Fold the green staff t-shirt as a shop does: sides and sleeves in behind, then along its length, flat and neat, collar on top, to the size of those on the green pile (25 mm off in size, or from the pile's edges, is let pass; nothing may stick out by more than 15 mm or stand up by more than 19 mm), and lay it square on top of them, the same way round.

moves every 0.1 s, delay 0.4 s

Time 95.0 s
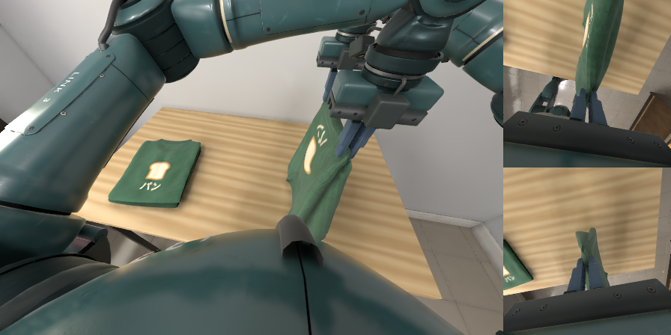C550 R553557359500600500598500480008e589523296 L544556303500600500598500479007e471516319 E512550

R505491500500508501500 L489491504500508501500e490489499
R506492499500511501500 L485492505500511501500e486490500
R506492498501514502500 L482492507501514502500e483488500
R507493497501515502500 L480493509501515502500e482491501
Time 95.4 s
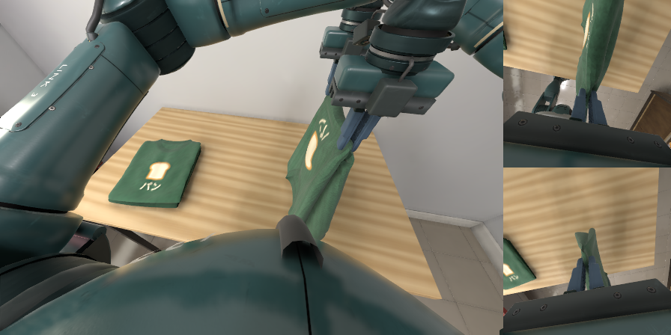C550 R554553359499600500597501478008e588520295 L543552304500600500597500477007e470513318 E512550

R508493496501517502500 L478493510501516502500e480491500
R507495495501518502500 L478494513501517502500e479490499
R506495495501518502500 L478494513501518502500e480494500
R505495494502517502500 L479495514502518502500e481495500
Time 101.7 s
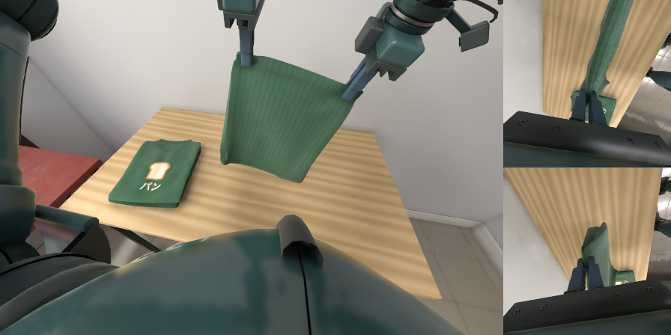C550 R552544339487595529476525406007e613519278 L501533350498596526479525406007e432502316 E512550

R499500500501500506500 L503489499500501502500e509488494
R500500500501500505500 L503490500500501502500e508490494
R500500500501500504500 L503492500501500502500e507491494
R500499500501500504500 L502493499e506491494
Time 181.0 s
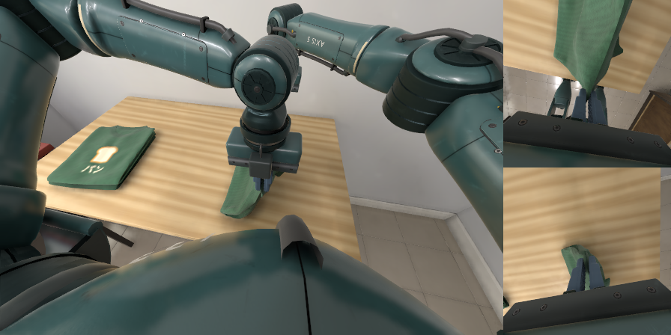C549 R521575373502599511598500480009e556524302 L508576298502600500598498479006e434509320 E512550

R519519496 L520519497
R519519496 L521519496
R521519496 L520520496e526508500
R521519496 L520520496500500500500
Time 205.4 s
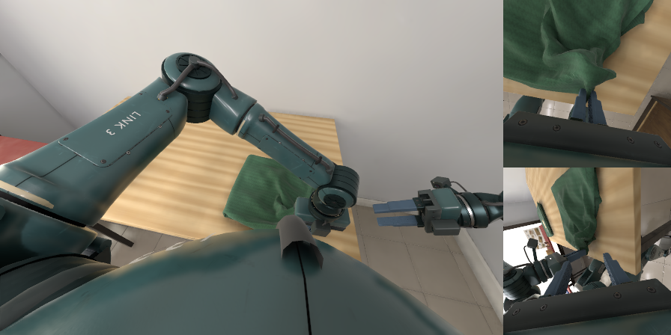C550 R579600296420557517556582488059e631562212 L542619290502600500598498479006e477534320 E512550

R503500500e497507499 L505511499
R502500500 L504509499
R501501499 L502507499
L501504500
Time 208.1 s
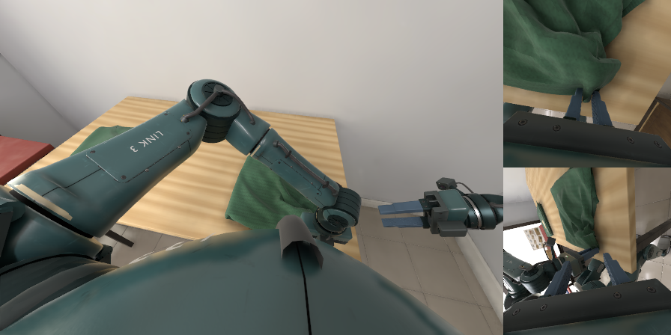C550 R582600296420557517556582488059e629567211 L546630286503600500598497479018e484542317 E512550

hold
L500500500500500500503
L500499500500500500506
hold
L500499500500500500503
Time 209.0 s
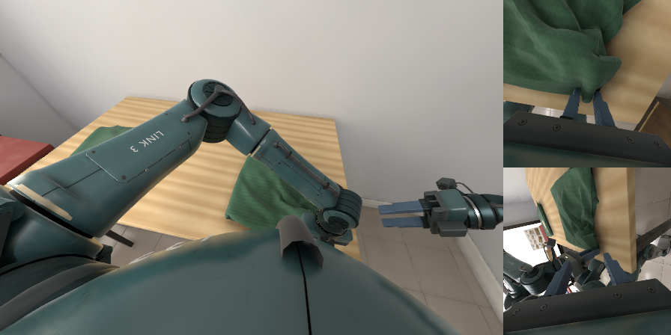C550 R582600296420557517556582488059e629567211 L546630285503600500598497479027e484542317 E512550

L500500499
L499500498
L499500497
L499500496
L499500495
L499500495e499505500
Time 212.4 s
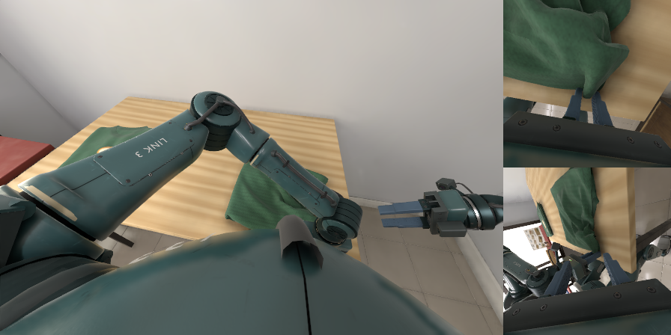C550 R582601296420557517556582488059e629568211 L546632282502600500598498479019e484546316 E512550

L500500500500500500496
hold
L500500500500500500494
L500500500500500500494
hold
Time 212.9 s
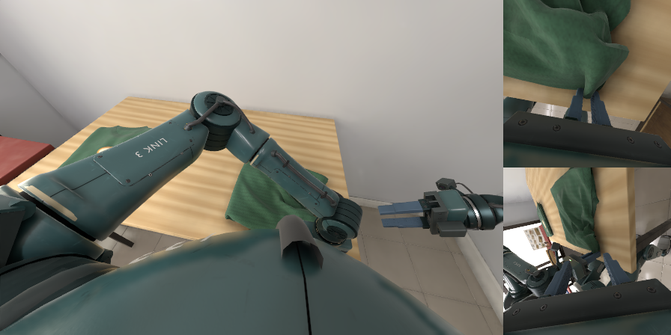C550 R582601296420557517556582488059e629568211 L546632282502600500598498479012e484546316 E512550

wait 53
L499497501
L498494502
L496491502
L495489503
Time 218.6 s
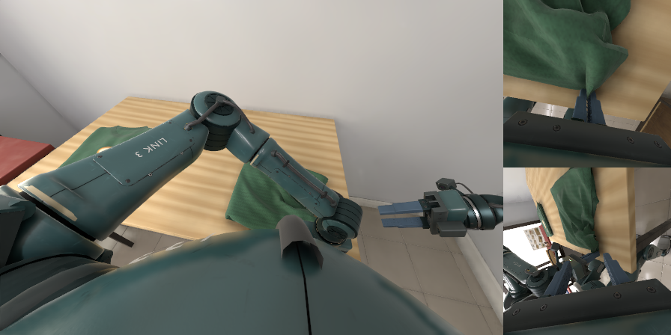C550 R582601296420557517556582488059e629568211 L546632282502600500598498479004e484546316 E512550

L495487503
L494486503
L493484504
L493482504
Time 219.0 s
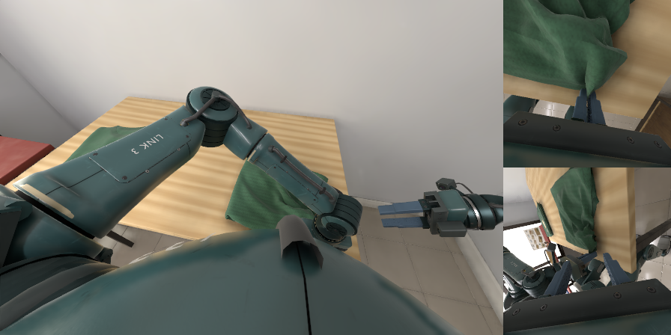C550 R582601296420557517556582488059e629568211 L544629283502600500598498479004e482545317 E512550

L492481504
L492481505e490485504
L492481505e489485504
L492481504e488487504
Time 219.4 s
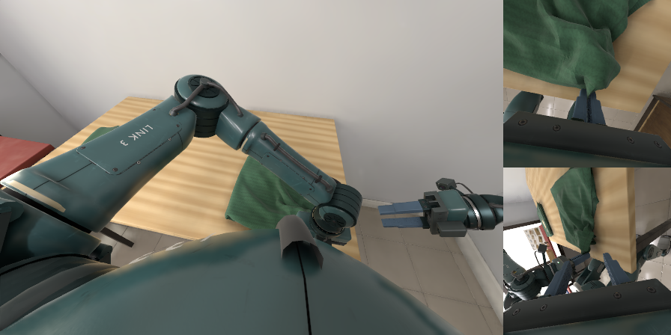C550 R582601296420557517556582488059e629568211 L541622284502600500598498479004e479541319 E512550

L492482504e488490504
L492483504e489489503
L493484504499500500500e490489502
L494485504
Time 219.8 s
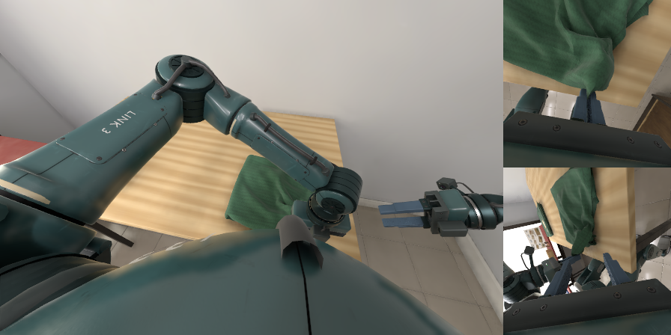C550 R582600296420557517556582488059e629567211 L538613286502600500598498479004e474534321 E512550

L494486503
L495488502
L496491502
L497493502
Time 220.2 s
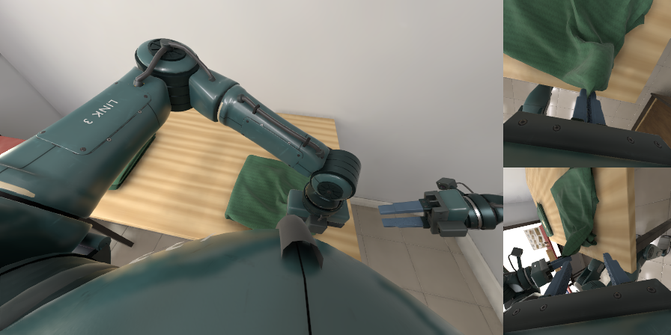C550 R582600296420557517556582488059e629567211 L534606288502600500598498479004e469529323 E512550

L498496501
hold
hold
hold
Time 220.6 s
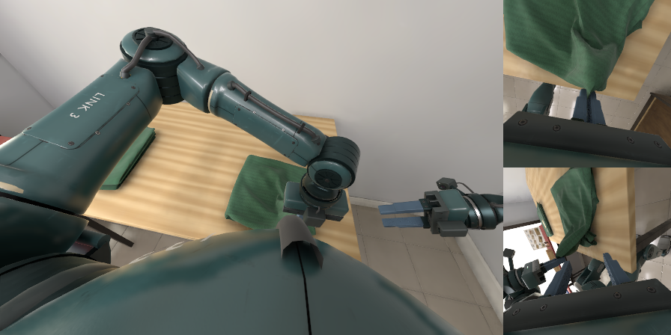C550 R582600296420557517556582488059e629567211 L532601289502600500598498479004e466526323 E512550

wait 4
R499499500499501499500 L498498501
R499499501498502499500 L496495501
R499499501497503498500 L495493502500500499500
R499498500496504498500 L494493502
R499498500495505498500 L493493502
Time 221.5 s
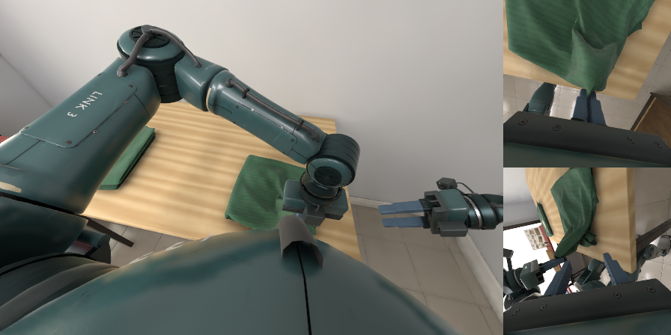C550 R582600296420557517556582488059e629567211 L532601289502600500598498479004e465526323 E512550

R498498501495505497500 L492492502
R498499501495505497500 L492491502
R497498501494506497500 L491491502
R497498500493506496500 L490490503
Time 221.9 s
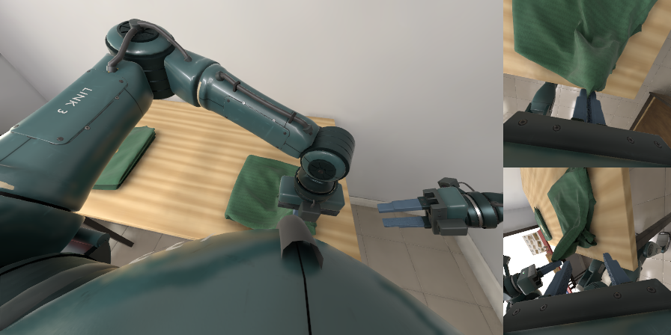C550 R582599296422561518558579481059e630565211 L529598290503600500598497479004e462524324 E512550

R497498500493506496500 L489490504
R497498501493507496500 L488490503
R497498501493507496500 L488489503
R496499501493508496500 L487488504
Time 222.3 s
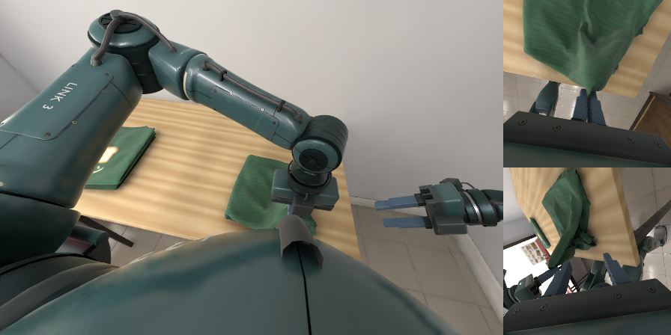C550 R581599296427566519559574469059e632561211 L525594291503600500598497479004e458522324 E512550

R495499501492508495500 L486488504
R495499501491508495500 L485489504
R495499501491508495500 L485489504
R494499501491509495500 L484489504
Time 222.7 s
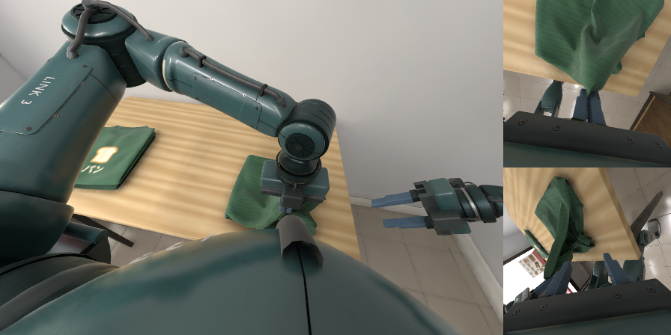C550 R580598296433572518560567456059e633556213 L521590293503600500598497479004e451520324 E512550

R494499501491509495500 L484489505e479493497
R494500501491509495500 L484490505e480493496
R493501501491509495500 L483491504
R493501501490510494500 L483491504
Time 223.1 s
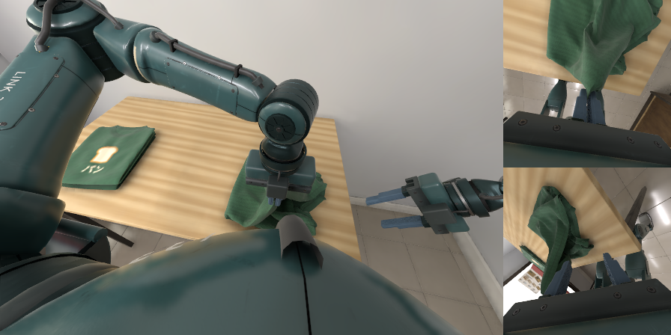C550 R577597297442580516558554439059e634555217 L513584295502600500598498479004e443518324 E512550

R493500501490510494500 L482491505
R493500501493510494500 L482492505
R492501501495512494500 L482493505499500500500
R492502501495512494500 L481493505
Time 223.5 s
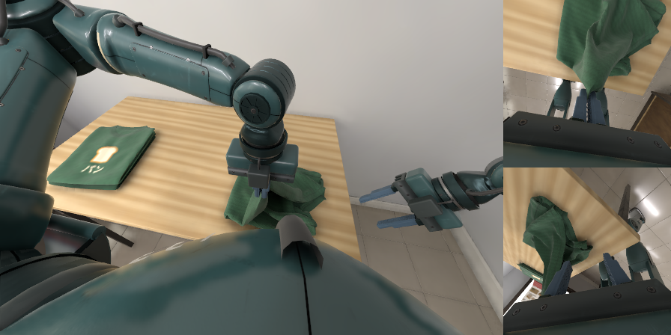C550 R574597297451586512551540424059e633561222 L506580297502600500598498479004e434515322 E512550

R491503501495512494503 L481493505
R491503500496512494500 L482493505
R491503499496512494500 L482494505
R491503499496512494500 L482494505
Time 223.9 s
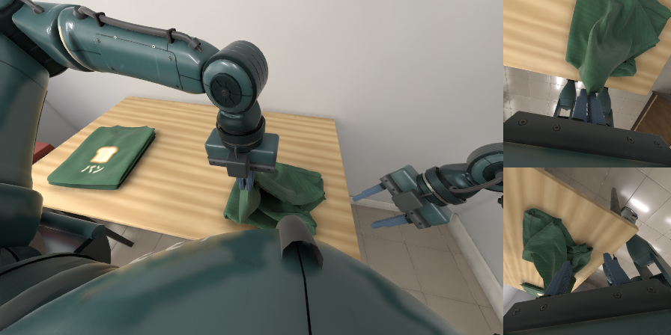C549 R571598298461592511540527413059e631566230 L498576300502600499598498479004e424515319 E512550

R490504500496511494500 L482494505
R490504499496511495500 L482495505
R490504498496511495500 L482495505
R490504498496510495500e492504518 L483495504e481500488
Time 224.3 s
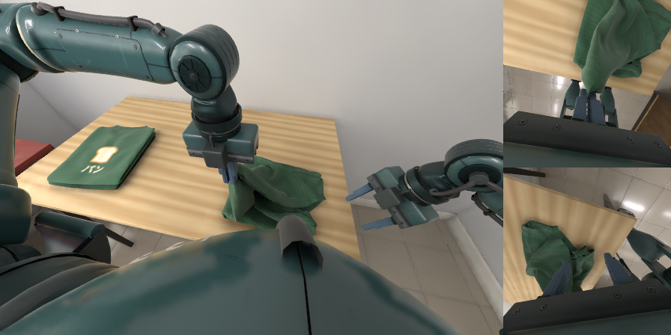C549 R567599298472595511525518405062e629570237 L490573302502600499598498479004e415516316 E512550

R490504498497509495500e495498518 L484496504
R491504498497509495500e496496518 L485497504
R491505498497509495500e495496518 L485497504
R491504499497508496500e495497516 L486497504500500500500
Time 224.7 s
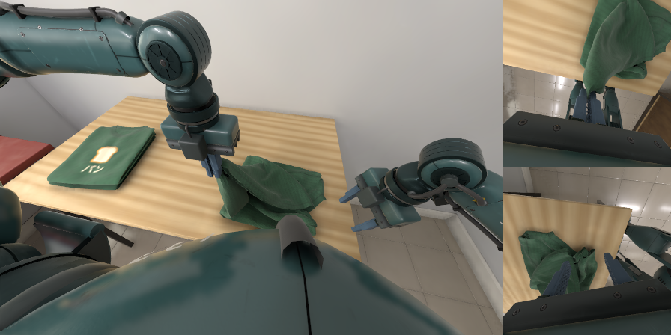C550 R562601297482598508510510401062e625574245 L482571304502600500598498479004e406517311 E512550

R492504498497507497503e494498514 L487498503
R493504498497507497500e494500513 L488499503
R493504498498507497500e493500513 L488498503
R493503499498506497500e494498512 L490498503
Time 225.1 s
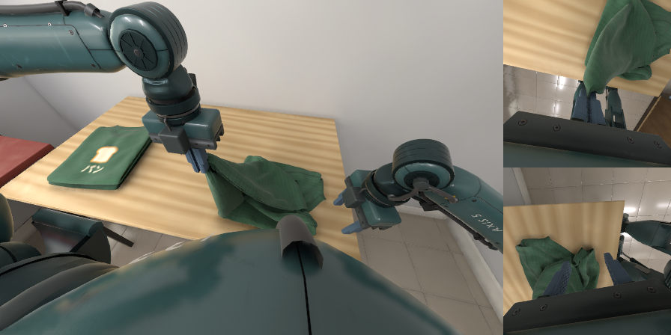C550 R558603296491599506497506400062e623573253 L475569306502600500598498479004e399518306 E512550

R494503499498505497500e495497511 L491499502
R495503499498504498500e495497510 L492500502
R495502498498503498500e497498508 L493500502
R498501499499502499500e498498505
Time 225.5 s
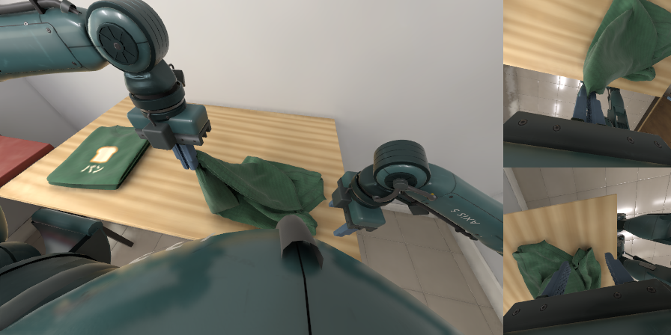C550 R555605296496600503486502401065e620573259 L470568307502600500598498479004e394520302 E512550

hold
hold
hold
hold
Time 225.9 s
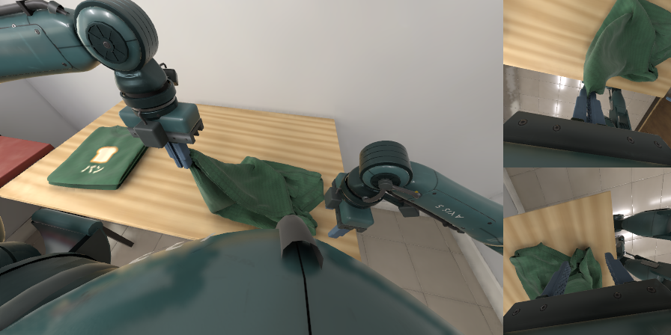C550 R553606295500600500480500402065e618572263 L467568308502600500598498479004e391521300 E512550

hold
hold
hold
hold
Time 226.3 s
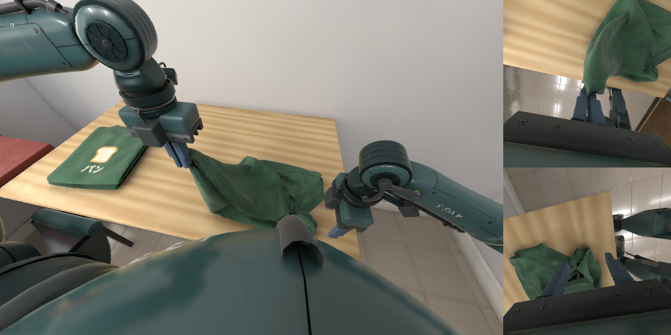C550 R553606295500600500480500402065e618571264 L467568308502600500598498479004e390521300 E512550

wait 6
R498502500500500500497
R496505500500500500495e500497502
R495508500e500495503 L500500500500500499500
R495509499500500500496e500497503
R494510499
R493511499500500500496
R493512499
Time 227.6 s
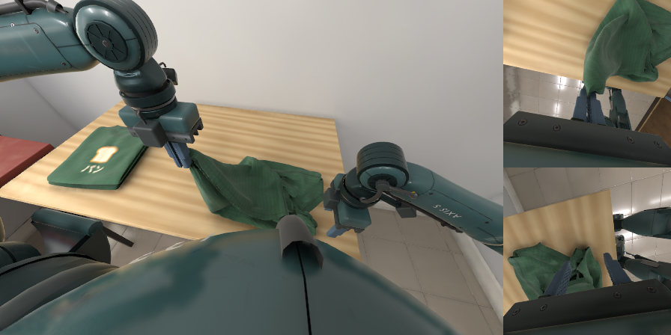C550 R552607295500600500480500402060e618571264 L467568308502600500598498479004e390521300 E512550

R494513499500500500495
R494514500
R495514500500500500497
R497514500
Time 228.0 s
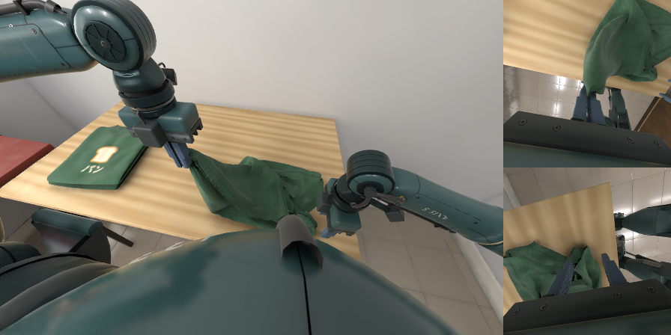C550 R550611295500600500480500402052e617572265 L467568308503600500598497479004e390521299 E512550

R498514500
R499514500
R499513500
R499512500
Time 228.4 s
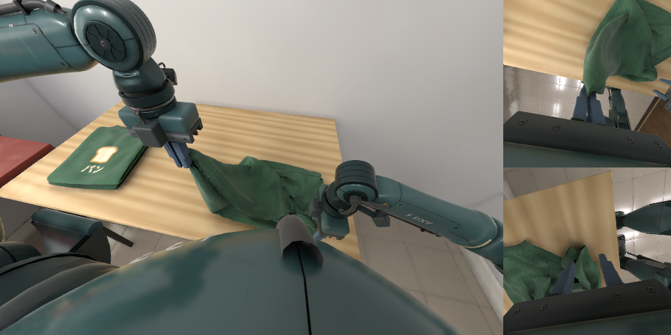C550 R547617295500600500480500402044e615575265 L467568308503600500598497479004e390521299 E512550

R499511500
R500510500
R500509500
R499508500
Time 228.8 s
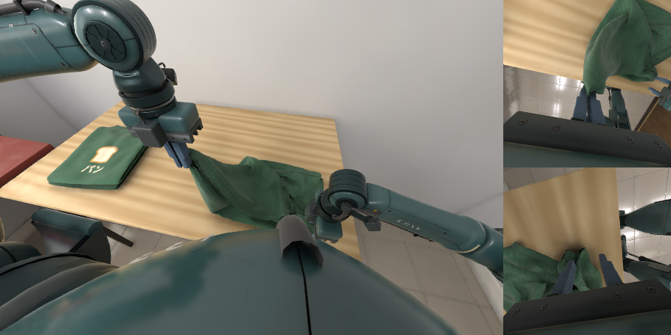C550 R546624295500600500480500402044e614577264 L467568308503600500598497479004e390521299 E512550

R499507500
R500506500
R500505500
hold
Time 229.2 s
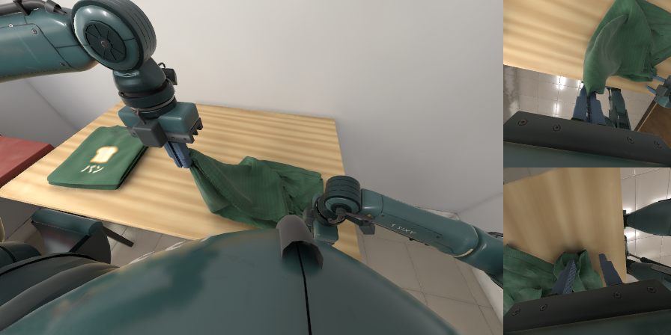C550 R546628295500600500480500402044e614579263 L467568308503600500598497479004e390521299 E512550

R500501500
hold
hold
R500501500500500500495
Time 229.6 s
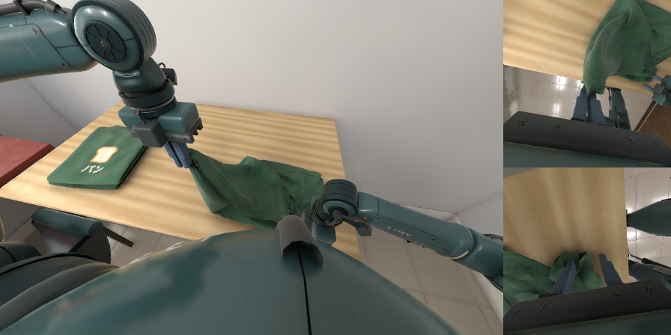C550 R546631295500600500480500402044e613579262 L467568308503600500598497479004e390521299 E512550

R500502500500500500490
hold
hold
R500500500500500500495
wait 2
